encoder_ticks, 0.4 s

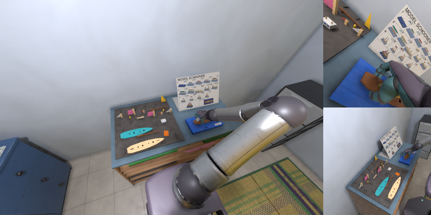R joints 76 53 36 107 28 1 -88, 465 -308 66, -1 -9 -100, 100 0 -1, 42, tips 15 16 125, 24 72 125, 6 73 126, -10 43 56, -22 42 51. Torso joints 726. Base. Head -16 47. Camera 35 130 813, 64 -19 -74, -27 -96 0
2909,2647,2457,3262,2365,2064,1050,42,15,16,125,24,72,125,6,73,126,-10,43,56,-22,42,51,726,0,0,2048,1867,2587

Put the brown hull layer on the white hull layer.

2912,2645,2458,3264,2364,2064,1051,44,15,14,124,23,74,125,7,75,125,-10,43,56,-21,41,51,726,0,0,2048,1867,2587
